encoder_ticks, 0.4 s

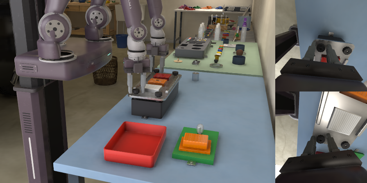R joints -28 16 31 119 1 14 92, 310 -57 104, -1 0 -100, 91 41 -1, 38. L joints 13 12 36 119 1 13 -108, 323 247 104, -1 0 -100, 100 -9 0, 38. Torso joints 746. Base. Camera 621 -1135 491, -26 91 -33, 96 27 0
1734,2234,2404,3398,2059,2208,3097,38,2191,2185,2460,3399,2057,2200,817,38,746,0,0,2048

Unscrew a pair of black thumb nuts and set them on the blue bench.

1736,2235,2404,3400,2065,2207,3280,0,2190,2181,2462,3401,2051,2195,633,0,746,0,0,2048
